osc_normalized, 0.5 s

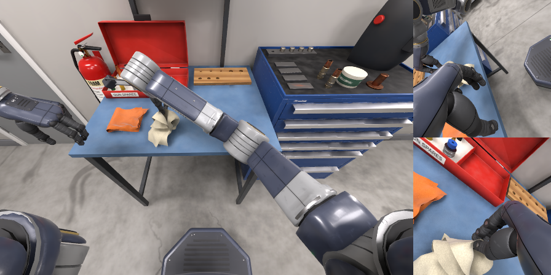R 550 167 950, 1 0 -100, 100 3 1, 0, tips 14 37 125, 23 47 125, 5 48 124, -10 43 56, -22 42 51. L 363 392 1000, 0 0 -100, -8 100 0, 65, tips 15 -7 124, 24 -86 125, 7 -87 125, -10 -41 66, -21 -39 59. Base. Head 0 52. Camera 108 3 1340, 61 0 -79, 0 -100 0

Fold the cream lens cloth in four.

[0.030, -0.002, -0.027, 0.000, 0.000, 0.000, 1.00, 0.000, 0.000, 0.000, 0.000, 0.000, 0.000, 0.000, 0.000, 0.000, 0.000, 0.000, 0.000, 0.000, 0.000, 0.000, 0.000, 0.000, 0.000, 0.000, 0.000, 0.000, -0.34, 0.000, 0.000, 0.000, 0.000, 0.000, 0.000, 0.000, 0.000, 0.000, 0.000, 0.000, 0.000, 0.000, 0.000, 0.000, 0.000, 0.000, 0.000, 0.000, 0.000]
